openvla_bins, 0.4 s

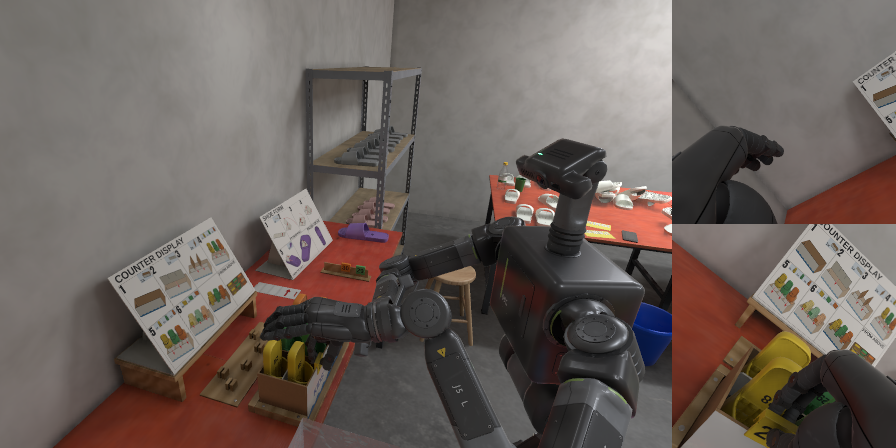R -43 342 967, -27 85 46, -91 -38 17, 6, tips 14 36 124, 23 57 125, 6 58 125, -10 43 56, -22 42 51. L -60 203 641, -58 71 41, 80 59 11, 96, tips 15 12 123, 21 -106 124, 4 -106 125, -13 -107 122, -28 -104 102. Base. Camera 867, 2 -92 -40

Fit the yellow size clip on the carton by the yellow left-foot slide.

124 130 130 128 127 128 0 128 128 128 128 128 128 128 128 128 128 128 128 128 128 128 128 128 128 128 128 128 255 128 128 128 128 128 128 128 128 128 128 128 128 128 128 128 128 128 128
